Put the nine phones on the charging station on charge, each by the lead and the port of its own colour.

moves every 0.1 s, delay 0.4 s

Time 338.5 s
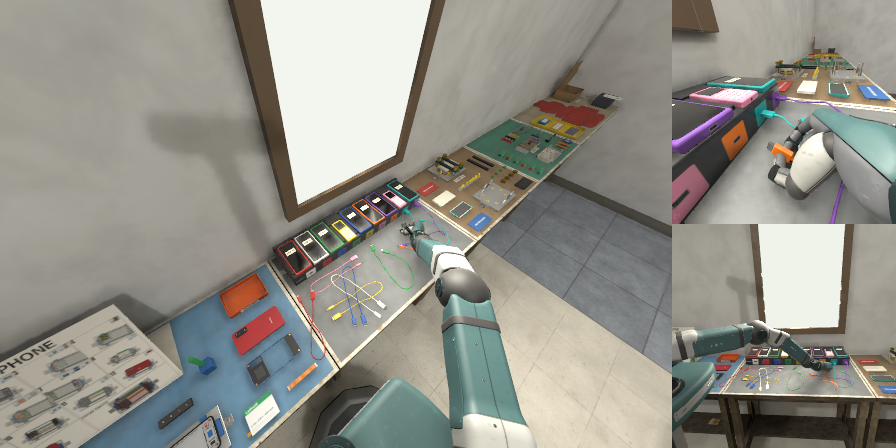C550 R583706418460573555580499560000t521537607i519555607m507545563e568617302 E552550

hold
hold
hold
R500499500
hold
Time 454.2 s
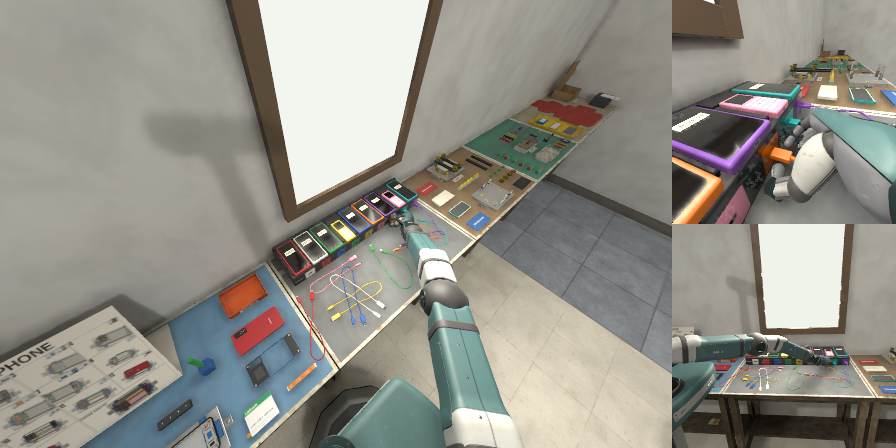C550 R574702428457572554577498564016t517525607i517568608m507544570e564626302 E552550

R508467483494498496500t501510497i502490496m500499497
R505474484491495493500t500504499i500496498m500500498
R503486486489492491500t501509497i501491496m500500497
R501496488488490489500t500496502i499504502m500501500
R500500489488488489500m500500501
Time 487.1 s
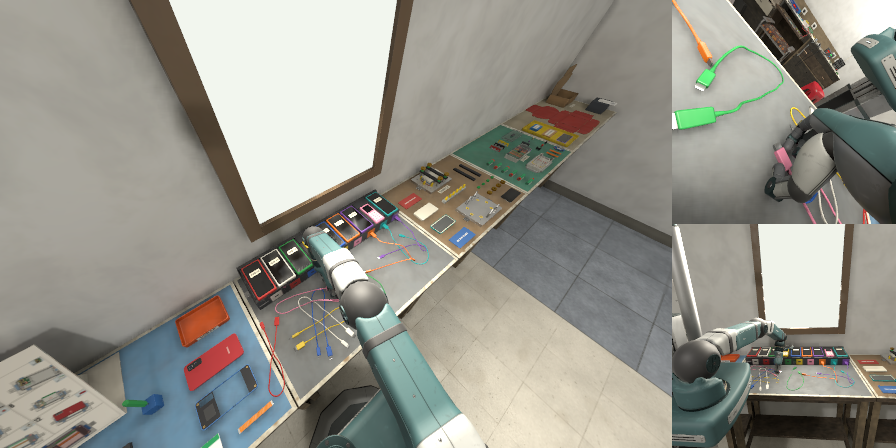C550 R497708344490599493555500416013t517524606i518560607m506543575e517617296 E552550

R500505500i501495500
R500507501
R500508502t500504499i500498499m500500499
R500509502t501511496i502491495m500500497
Rt502518493i503485491
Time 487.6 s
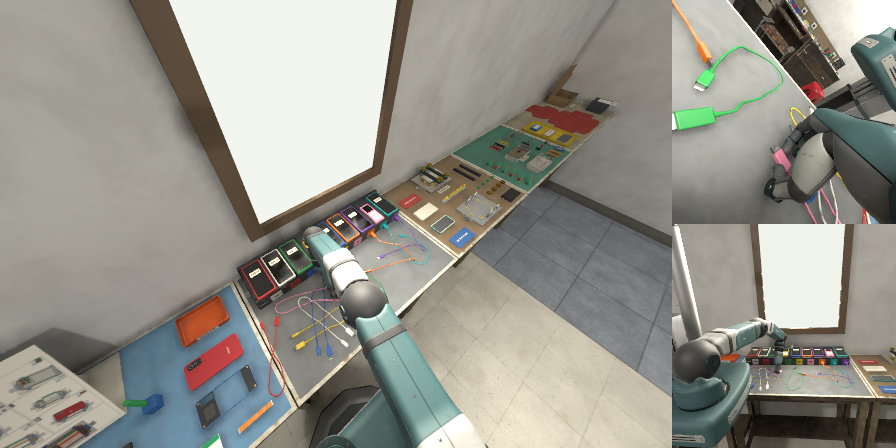C550 R497708344490599493555500416011t517524607i519555608m506543575e516618296 E552550

Rt502518492i503484490m500500497
Rt502515493m500500497
Ri503483490m500500497
Rm500500497
Rm500500497
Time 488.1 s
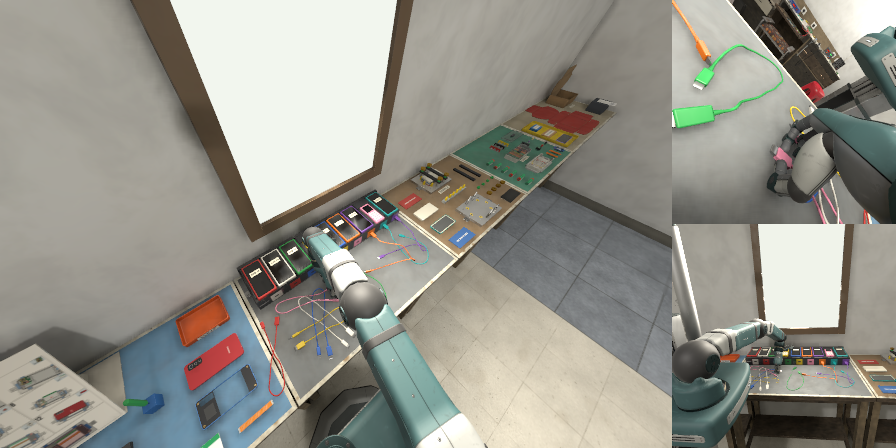C550 R497708344490599493555500416004t518531605i520556606m506544572e516619296 E552550

hold
R500500500m500500497
R500500499
R501497499499498501500t500511493m500500497
R502491498498496503500t500509494i504483489m500501498
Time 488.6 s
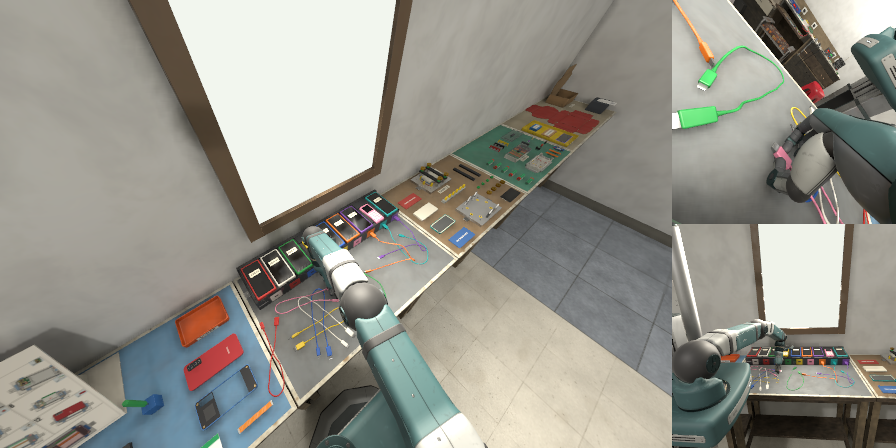C550 R497708344490599493555500416003t519532606i519557607m506544567e516619296 E552550

R502486497496492505500m500501498
R501483495493489507500t499504496i503487492m500501498
R499482495491487508500t498500498i502490494m500501498
R498482494491486509500m500501499
R498482494491486509500
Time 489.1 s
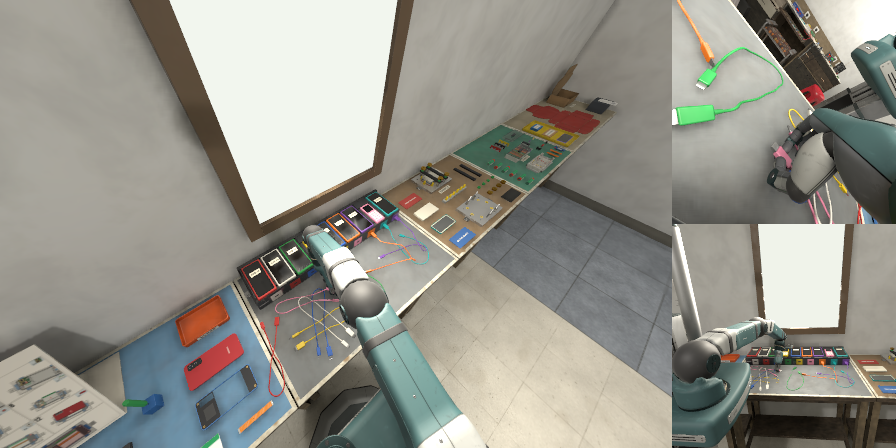C550 R497704343486598488562499421003t519533606i518557608m506545563e517615296 E552550

R498482494491487509500i502491495m500500501
R498484495495488510500t500503498
R498485495503490511500
R498486495509491512500
R498488495511491513500t500504497i501491495
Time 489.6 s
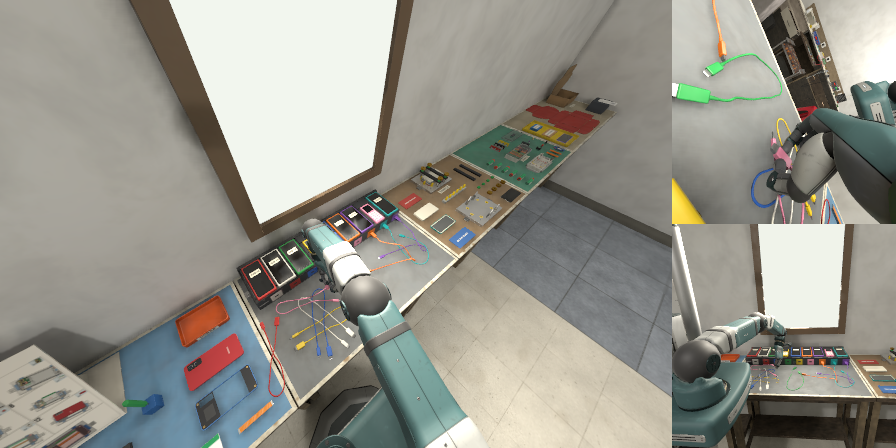C550 R496695339476592470578499437006t518530606i519556608m506546562e517611296 E552550

R498491496512491512500t500506497i502489494
R498492497512491511500t500507496i502487493
R498492497512490511500t500509495i501485491
R498493497512490510500
R498494498512490510500t501504496i499488492
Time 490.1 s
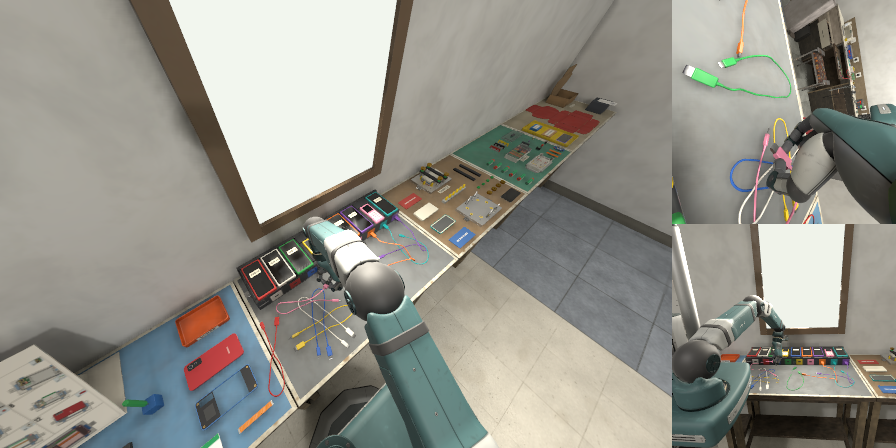C550 R494689337462589476585524453005t519531606i520556608m506545562e519587291 E552550

R498495499512490509500t501500498i500490494
R498495499513489509500
R498495498513489508500i497490493
R498495498513489508500t501503498i500491495
R498495498513490507500
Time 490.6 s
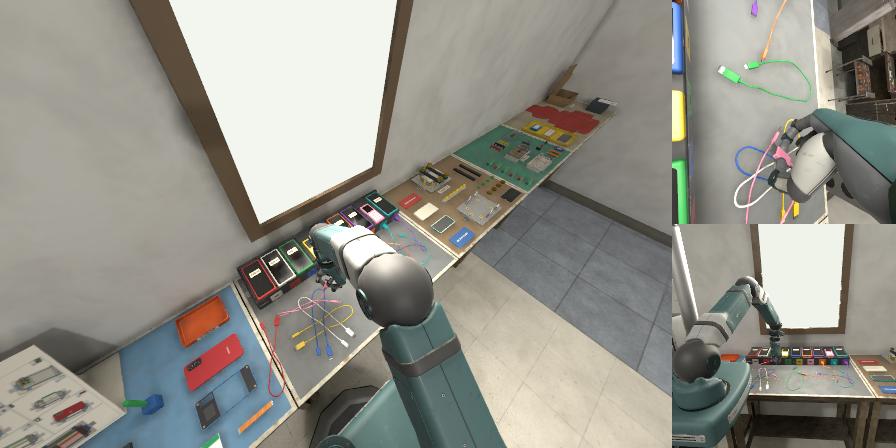C550 R492685337449585487585547477004t518532606i524556609m506545562e522570283 E552550

R498495499514490507500
R498495499514489506500
R498494499514489506500
R498494499514489505500
R498495498515489505500
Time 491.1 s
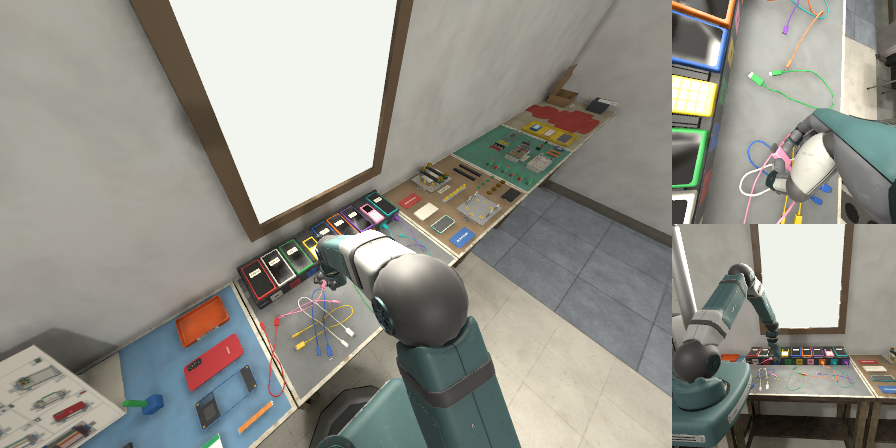C550 R491682337440580497579561507006t520530607i518556608m506545562e525560276 E552550

R498495498515490504500
R498495499515490504500
R498495499515490503500i502492495
R498495499516490503500
R498495498516490502500
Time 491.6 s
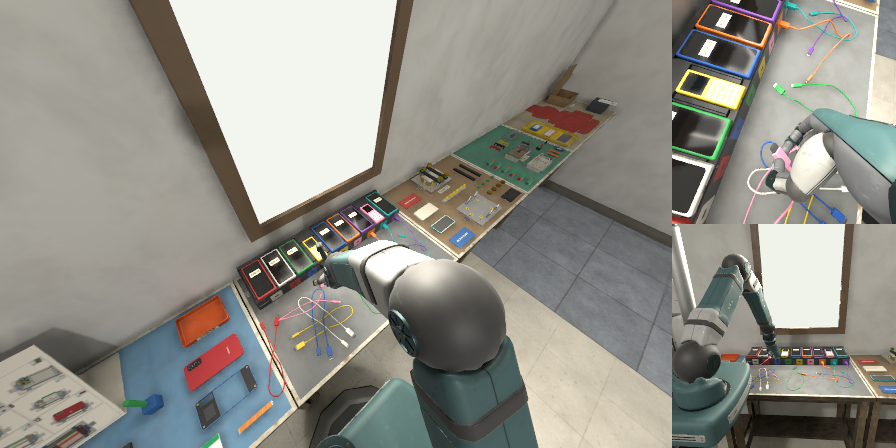C550 R489679336433574504570561538006t520530607i518556608m506545562e528554271 E552550

R498495498516490501500
R497495499516491501500
R497495499516491501500
R498495499517492501500
R498495498517492500500
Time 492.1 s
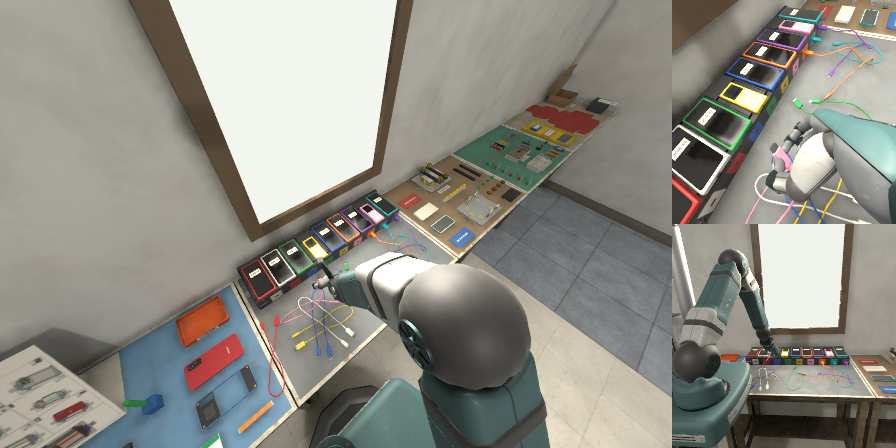C550 R488676336428569512556547568005t520531607i519556608m506545562e529552268 E552550

R497495498517492500500
R497495499517493499500
R497495499517493499500t500504497i501490494
R497494499517493498500t500503497i501491495
R497494498515493497500t500504497i502491494
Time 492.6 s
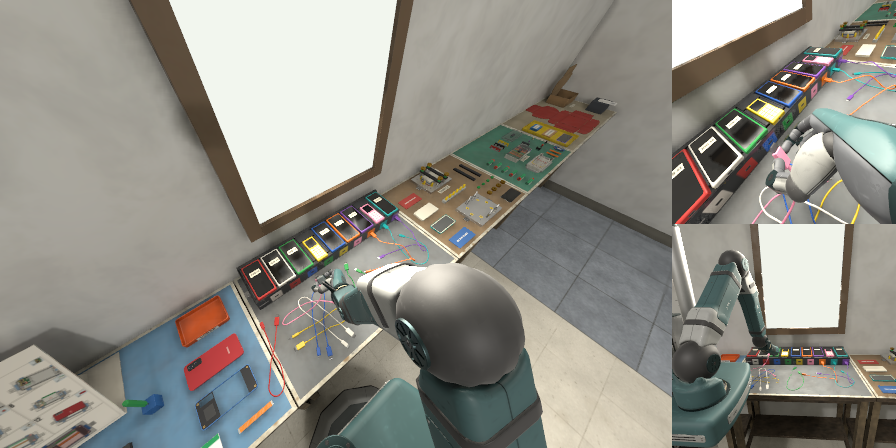C550 R487674336426564521546526585005t520531607i519556608m506545562e528553270 E552550

R497494498510493494500t499502497i502491495
R497494498502493489500
R498494499497494489500
R499496499497497493500t499504497i501491494
R500499500499499498500t500503498i501492495
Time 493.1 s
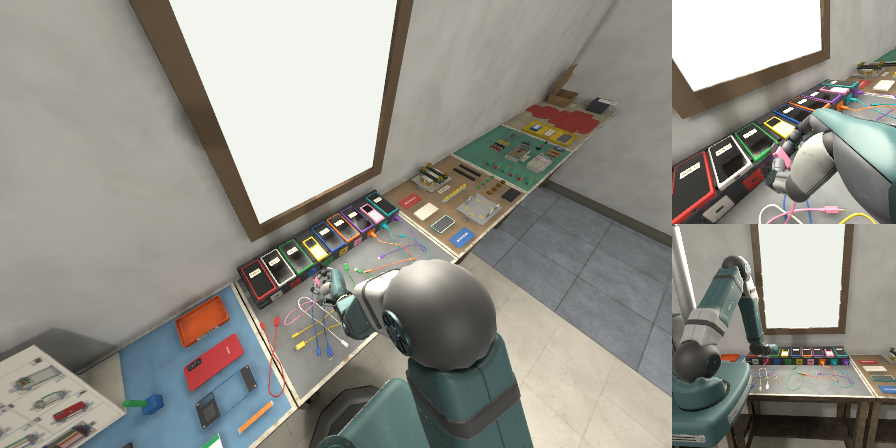C550 R485671335428564527534498594005t520531606i519556608m506545562e526556272 E552550

R500500500
hold
hold
B493500499
B481500499
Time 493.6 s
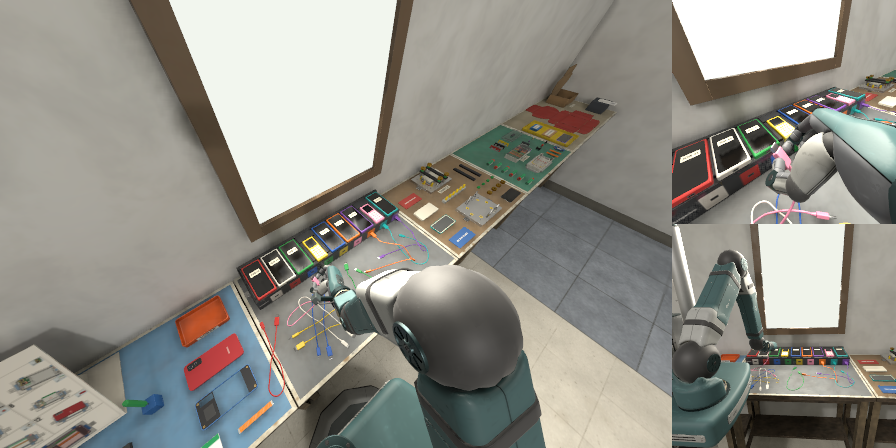C550 R485670335433570522530498596006t520530606i519556608m506545562e527553268 E552550

B466500499
B454500500
B444500500
B439500500
B435500499
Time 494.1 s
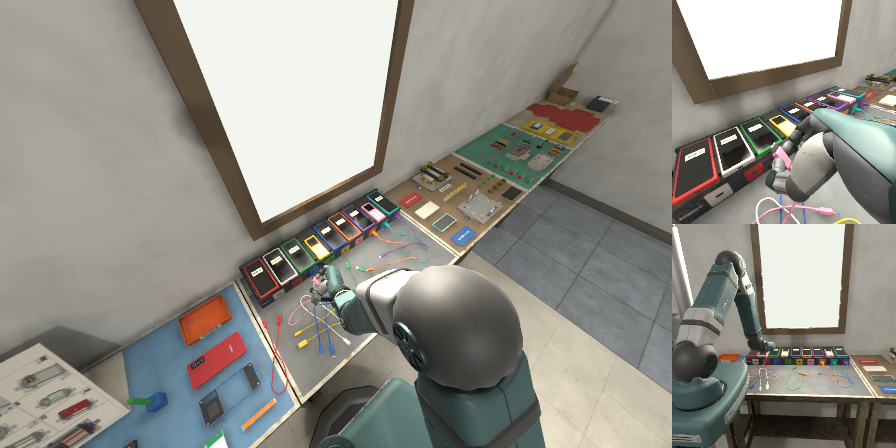C550 R485670335432570522530499596006t520530606i519556608m506545562e527552268 E552550

B436500499
B440500499
B448500500
B458500500
B470500500
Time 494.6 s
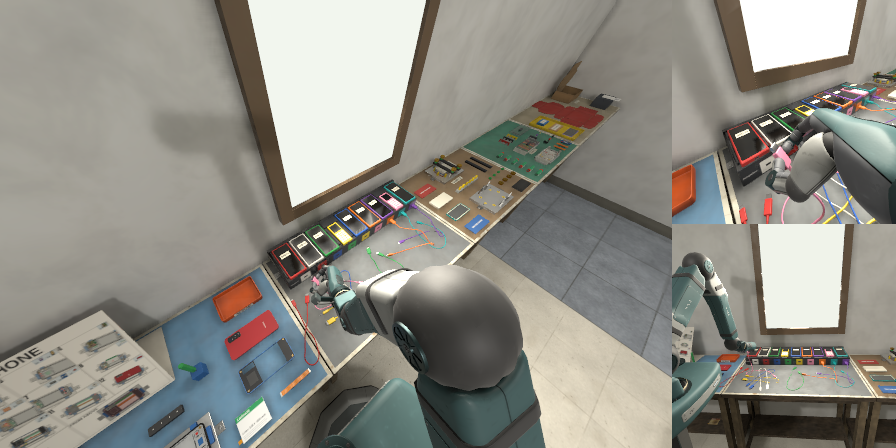C550 R485670335433570522530498596006t520530606i519556608m506545562e528552269 E552550

B484500500
hold
R501500501
hold
hold
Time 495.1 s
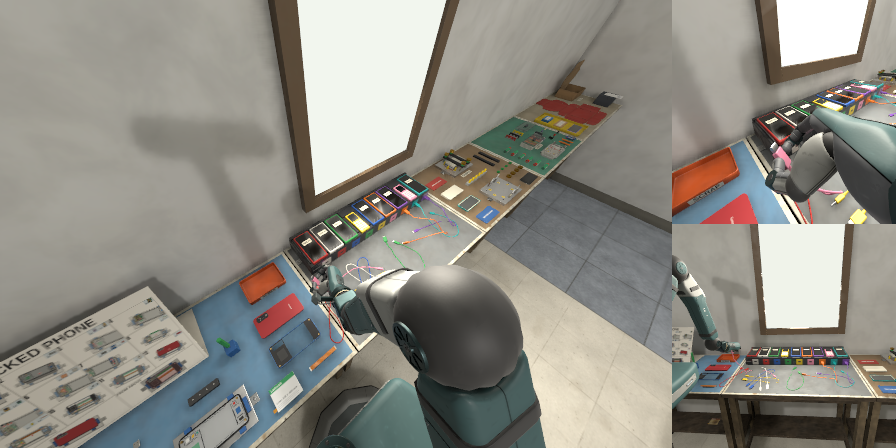C550 R486669335433570522530498595006t520530606i519556608m506545562e528552269 E552550

hold
hold
R500497500
R499484502
R498470505
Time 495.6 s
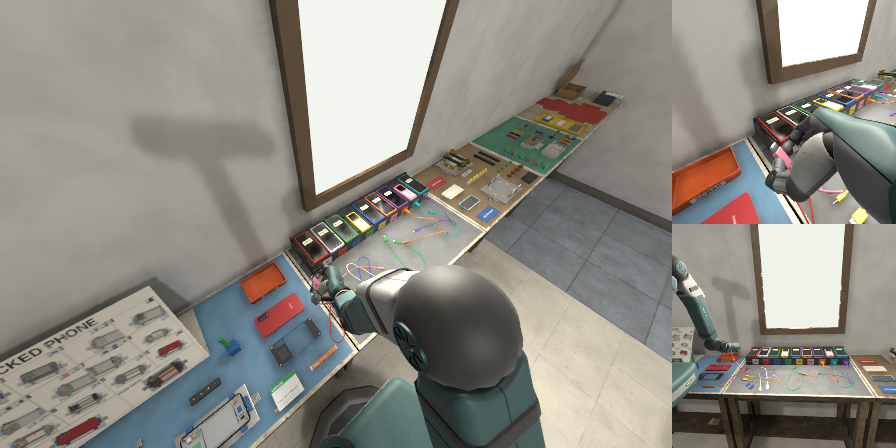C550 R485670335432570522530498595006t520530606i519556608m506545562e527552268 E552550

R498461506
R498460506
R498460506
R498461507
R498461507
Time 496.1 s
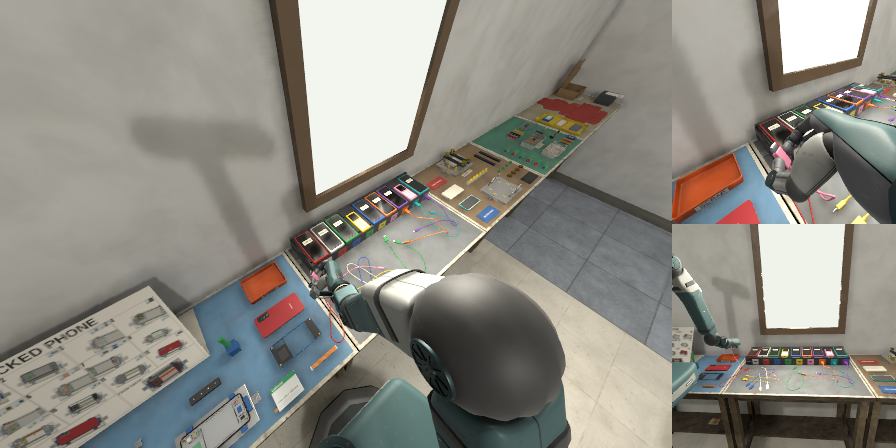C550 R484657337432570522530498595006t520530606i519556608m506545562e531546262 E552550

R498463506t499502498
R499476503
R500491501
hold
hold
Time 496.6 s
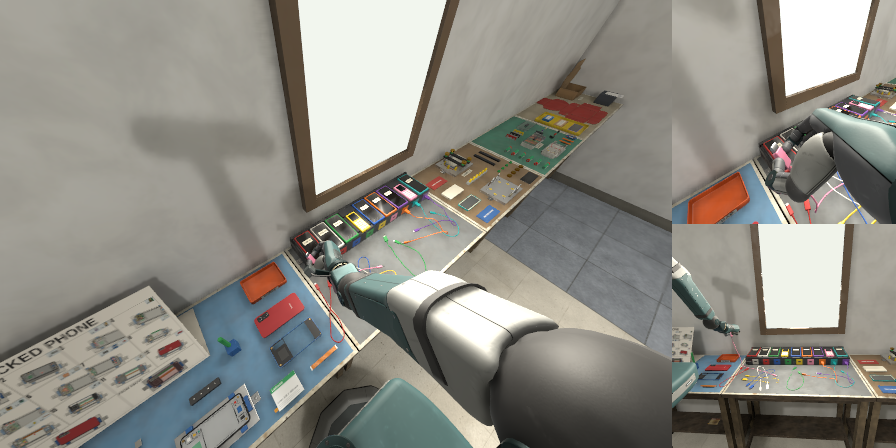C550 R483639340433570522530498595006t520530606i519556608m506545562e537538248 E552550

hold
hold
hold
R500501500
hold
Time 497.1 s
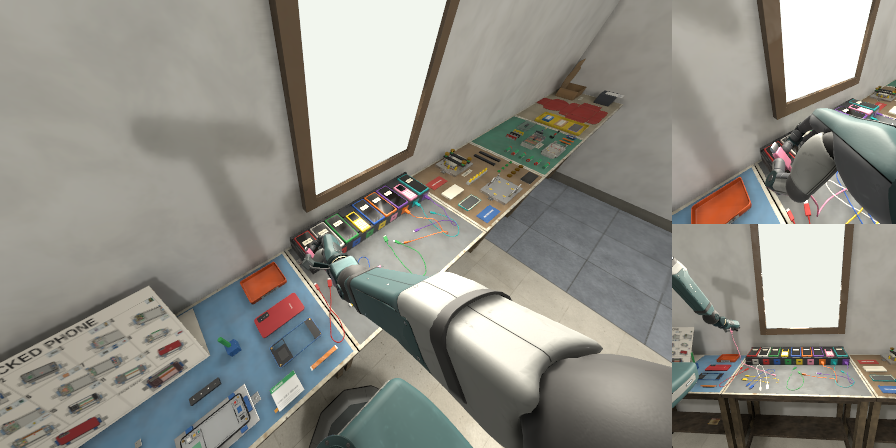C550 R483637341433570522530498595006t519530606i519556608m506545562e538538247 E552550

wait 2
R497491498500499500500
R493483496500498500500
R492478495500498500500
R491478495500498500500
R491479495500498500500
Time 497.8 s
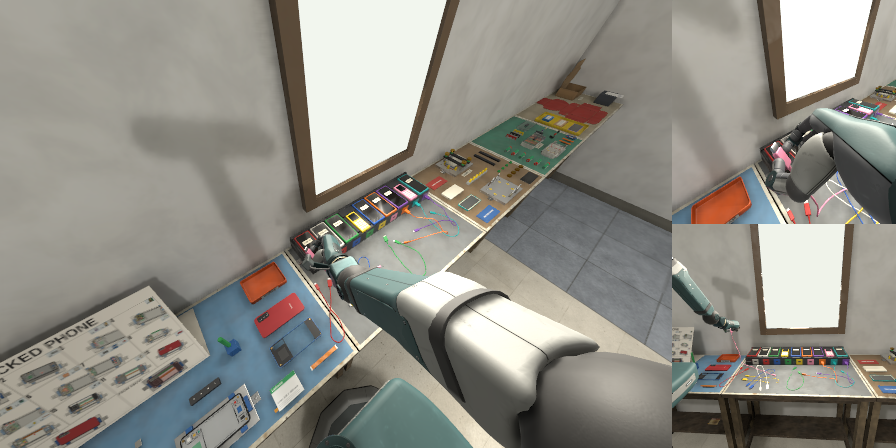C550 R483636340433571522530498596006t519530606i519556608m506545562e538537246 E552550

R491479495500498500500
R491479495500498500500
R491479495500498500500
R491479496500498500500
R491480495500498500500
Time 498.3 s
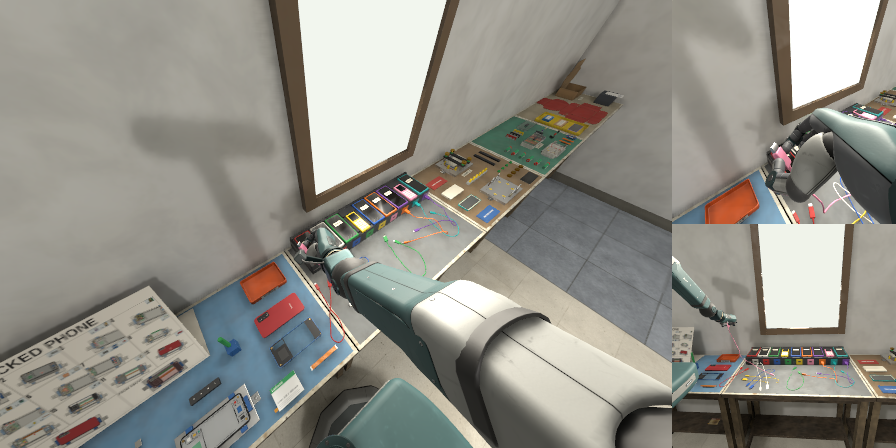C550 R479626338432571520526498596006t519530606i519556608m506545562e541535239 E552550

R491480495500497500500
R491479495
R491479495500498500500
R491480496500498500500
R494487497
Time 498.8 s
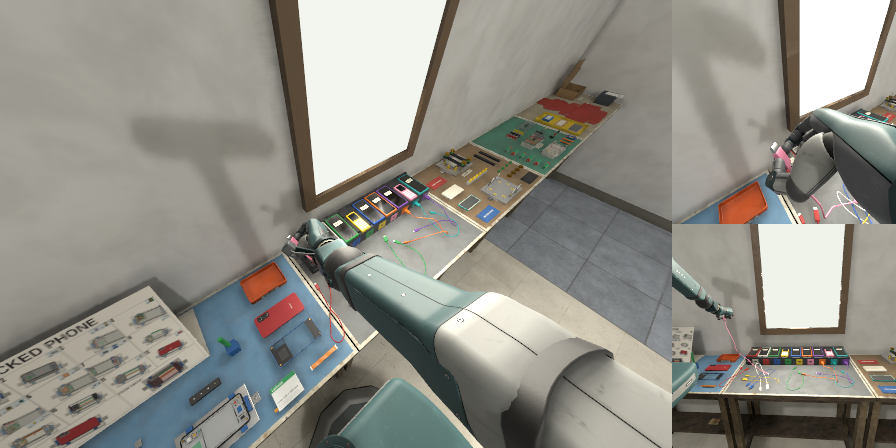C550 R474615336431571517523498597006t519530606i519556608m506545562e543533233 E552550

hold
hold
R500500500
Rt499503498i502491494
hold
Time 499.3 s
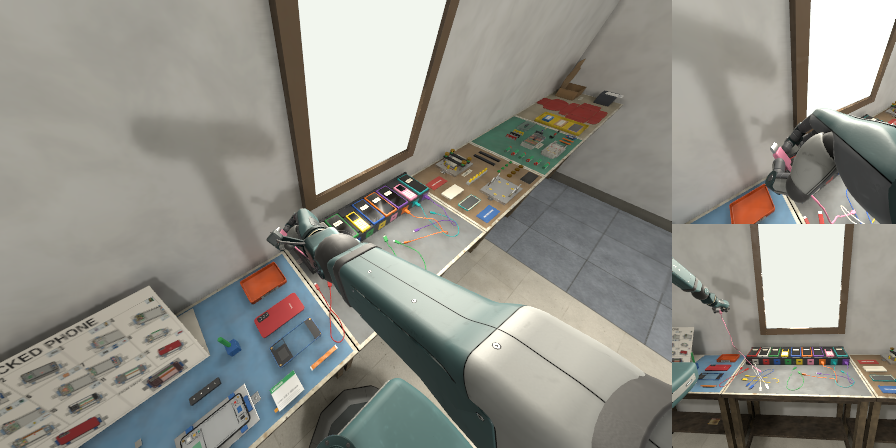C550 R471607334431571515520498598006t519530606i519556608m506545562e544533230 E552550

hold
hold
hold
hold
hold
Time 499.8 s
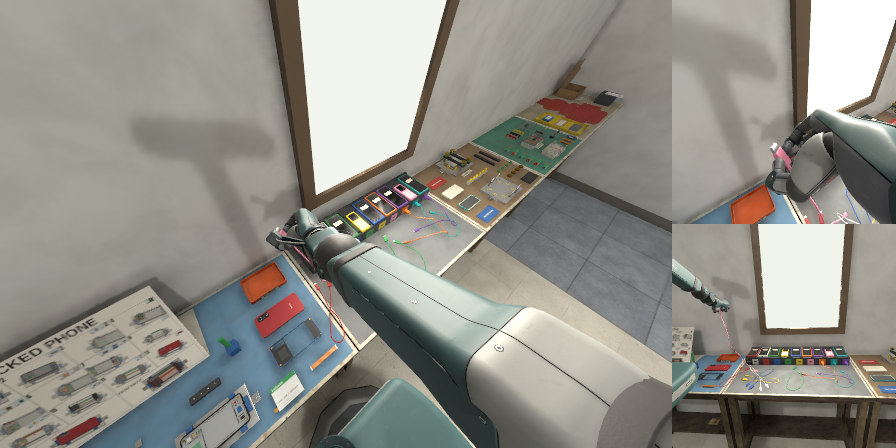C550 R471607334431571515520498598006t519530606i519556607m506545562e544533230 E552550

R501487495
R502473490500499500500
R503466486
R503469487
R501481492
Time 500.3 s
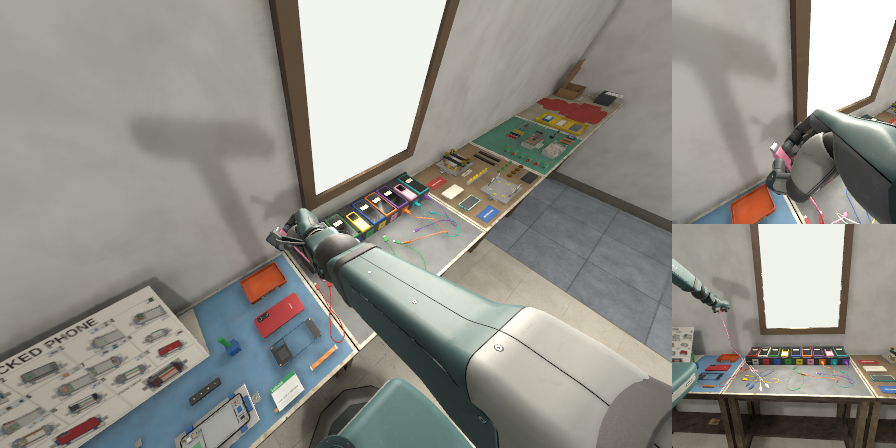C550 R471607334431571515520498598006t519530606i519556607m506545562e545532229 E552550

R500493497
hold
R499500500500500499500
hold
R500500500500500500500
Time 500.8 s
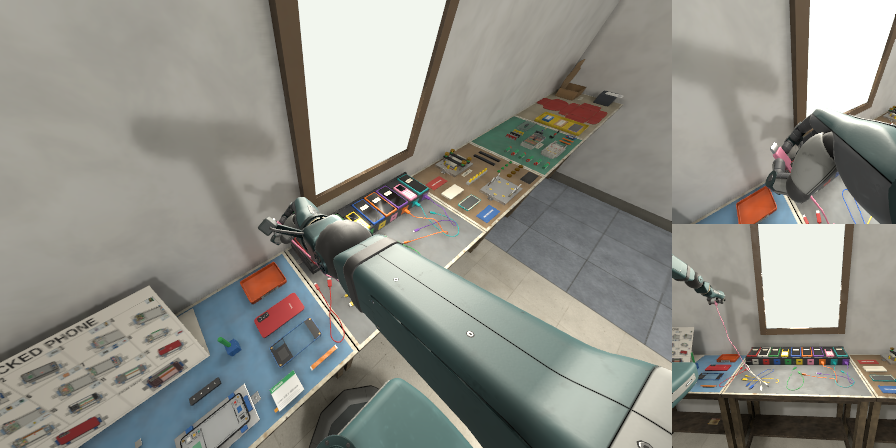C550 R472593329431571515519498598006t519530606i519556607m506545562e550532221 E552550

hold
hold
hold
hold
hold
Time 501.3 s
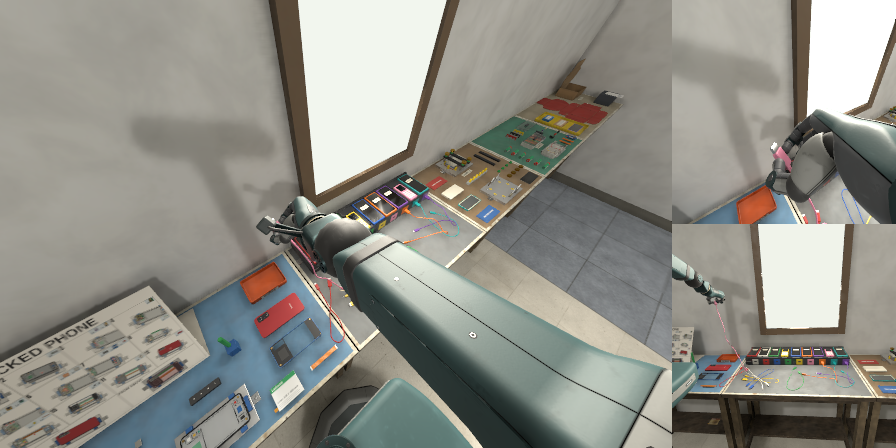C550 R472593329431571514519498598006t519530606i519556607m506545562e550532221 E552550

hold
hold
hold
hold
R510498505500502500500
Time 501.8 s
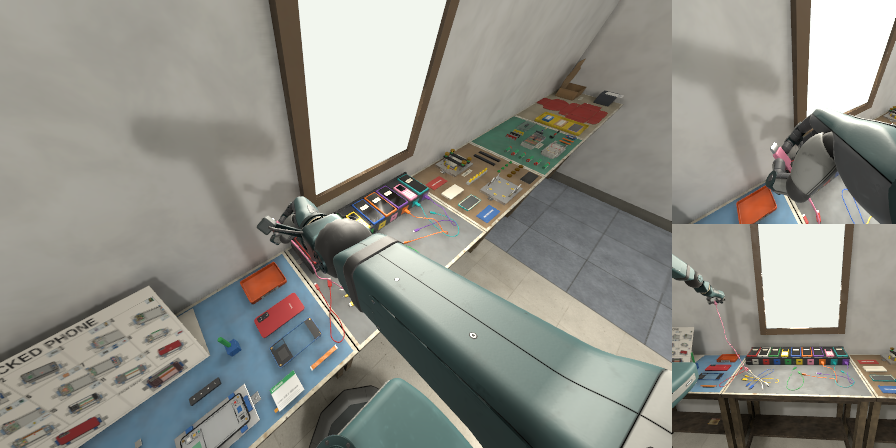C550 R472593329431571514519498598006t519530606i519556607m506545562e550532221 E552550

R519496510500505500500
R524495512500506500500
R524495513500506500500
R524496513500506500500
R525496513500506500500
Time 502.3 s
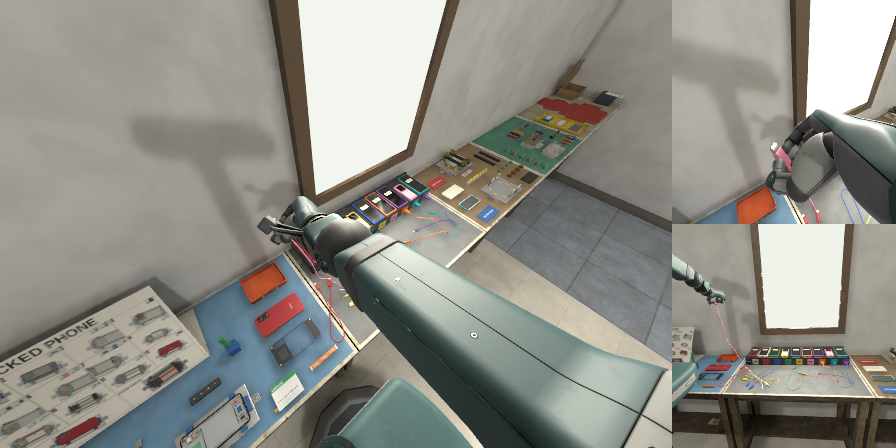C550 R475592331431571516522498598006t519530606i519556607m506545562e550531221 E552550

R526496513500506500500
R525495513500506500500
R525495513500506500500
R525496513500506500500
R525496513500506500500
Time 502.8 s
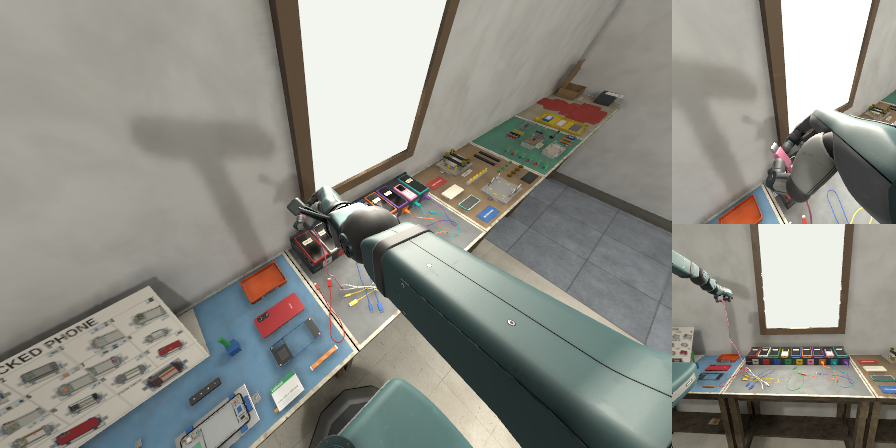C550 R486590337433571523531499595006t519530606i519556607m506545562e551531219 E552550

R525496513501505499500
R525495514501506499500
R523496513500505500500
R515498508500504500500
R507499503
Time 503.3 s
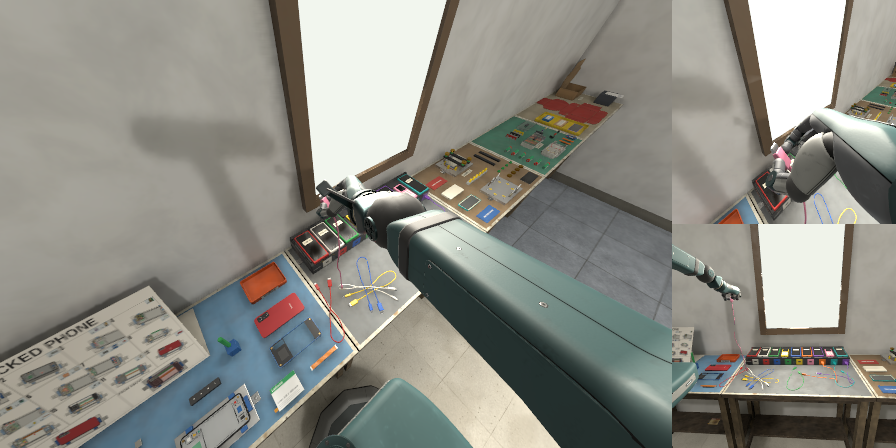C550 R500588344436571530541498591006t519530606i519556607m506545562e551531220 E552550

hold
hold
R501500500
hold
hold
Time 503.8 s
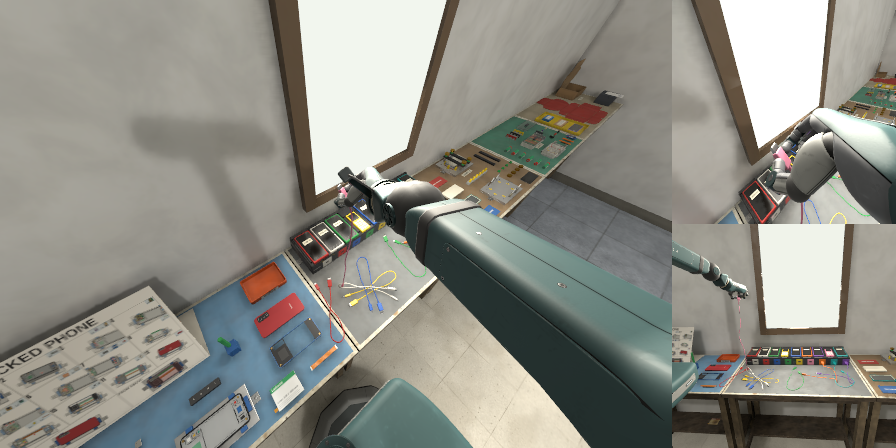C550 R506587348438570534546498589006t519530606i519556607m506545562e551532220 E552550

hold
R502490498
R504481497
R506475496500501500500
R506476496
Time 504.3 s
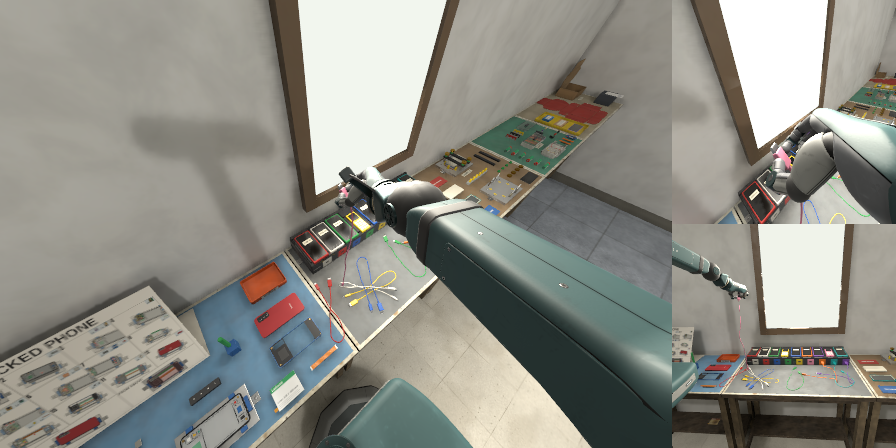C550 R507587348438570534546498589006t519530606i519556607m506545562e551532220 E552550

R506476497500501500500
R505478497
R504485498
R502494499
R500499500
